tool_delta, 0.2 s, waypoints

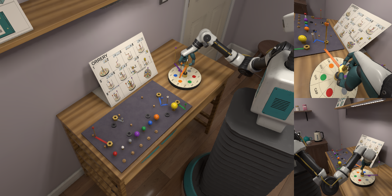R 256 993 1162, 1 96 -30, -100 0 -3, 12, tips 18 27 107, 20 65 109, 6 45 63, -10 43 56, -22 42 51. Base. Camera 1902, 0 75 67, 100 0 0

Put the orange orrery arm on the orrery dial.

R490499534500500500488t500519490i501480487m500500500r500500500l501499501 B500500500
